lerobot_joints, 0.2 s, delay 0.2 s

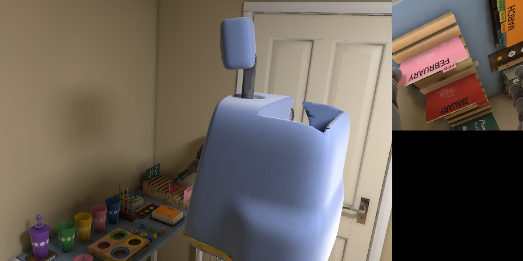R joints 56 84 -83 97 -39 -8 34, 675 -703 153, 41 6 -91, 39 89 23, 152, tips 0 -95 175, 15 94 176, -15 94 176. Torso joints 921. Base. Camera -346 992 1034, 48 -84 -26, -86 -51 6
{"j1.pos": 55.8, "j2.pos": 84.1, "j3.pos": -83.0, "j4.pos": 97.4, "j5.pos": -38.7, "j6.pos": -8.0, "j7.pos": 34.5, "grip.pos": 100, "thumb_x.pos": 0.0, "thumb_y.pos": -94.6, "thumb_z.pos": 175.2, "index_x.pos": 15.2, "index_y.pos": 93.9, "index_z.pos": 176.3, "middle_x.pos": -15.2, "middle_y.pos": 93.6, "middle_z.pos": 176.3, "t1.pos": 921.0, "forward.pos": 0.0, "left.pos": 0.0, "turn_left.pos": 0.0}

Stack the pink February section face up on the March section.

{"j1.pos": 49.4, "j2.pos": 88.0, "j3.pos": -87.0, "j4.pos": 98.3, "j5.pos": -14.3, "j6.pos": -9.2, "j7.pos": 8.6, "grip.pos": 100, "thumb_x.pos": 0.0, "thumb_y.pos": -94.7, "thumb_z.pos": 175.1, "index_x.pos": 15.2, "index_y.pos": 94.2, "index_z.pos": 175.8, "middle_x.pos": -15.2, "middle_y.pos": 93.8, "middle_z.pos": 177.0, "t1.pos": 921.0, "forward.pos": 0.0, "left.pos": 0.0, "turn_left.pos": 0.0}
